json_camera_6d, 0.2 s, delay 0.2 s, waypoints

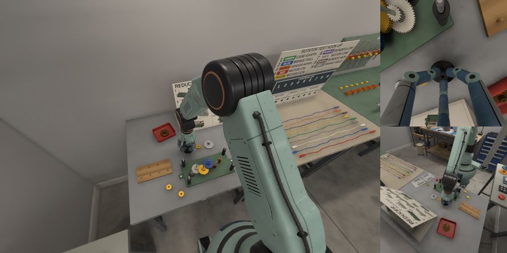R -14 114 798, 1 66 75, -74 -50 45, 15, tips 0 -16 146, 12 7 146, -14 8 146. Base. Camera 715, 0 -65 -76
{"arm": {"position": [-0.014, 0.114, 0.798], "rotation": [-0.672, 0.561, -0.484, -0.740, -0.502, 0.447], "gripper": 0.015, "thumb": [0.000, -0.016, 0.146], "index": [0.012, 0.007, 0.146], "middle": [-0.014, 0.008, 0.146]}, "base": [0.000, 0.000, 0.000]}

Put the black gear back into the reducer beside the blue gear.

{"arm": {"position": [0.026, 0.111, 0.748], "rotation": [-0.521, 0.647, -0.557, -0.854, -0.388, 0.347], "gripper": 0.000, "thumb": [0.000, -0.004, 0.140], "index": [-0.002, -0.001, 0.137], "middle": [0.001, -0.001, 0.137]}, "base": [-0.001, 0.000, 0.000]}
